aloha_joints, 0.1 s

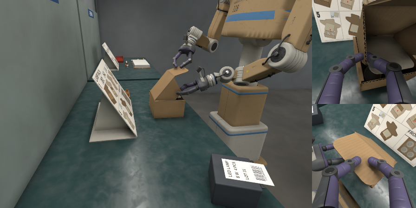R joints 9 10 -28 113 -46 -56 128, 394 -23 249, 52 55 -65, 73 -69 -1, 12, tips 0 -13 145, 0 15 146. L joints 17 13 -88 77 56 -28 130, 417 75 137, 90 -20 -40, -18 -98 9, 0, tips 0 8 146, 0 -7 146. Torso joints 701. Base. Camera 684 876 422, -17 -91 -39, -98 18 2
[0.288, 0.235, -1.538, 1.343, 0.984, -0.488, 2.261, 0.00, 0.000, 0.008, 0.146, 0.000, -0.007, 0.146, 0.158, 0.179, -0.481, 1.968, -0.811, -0.974, 2.240, 0.10, 0.000, -0.013, 0.145, 0.000, 0.015, 0.146, 0.701, 0.000, 0.000, 0.000]

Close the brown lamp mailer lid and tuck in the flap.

[0.290, 0.235, -1.537, 1.346, 0.983, -0.489, 2.261, 0.00, 0.000, -0.006, 0.139, 0.000, 0.011, 0.137, 0.057, 0.224, -0.532, 1.928, -0.546, -0.829, 2.005, 0.12, 0.000, -0.016, 0.146, 0.000, 0.015, 0.147, 0.701, 0.000, 0.000, 0.000]
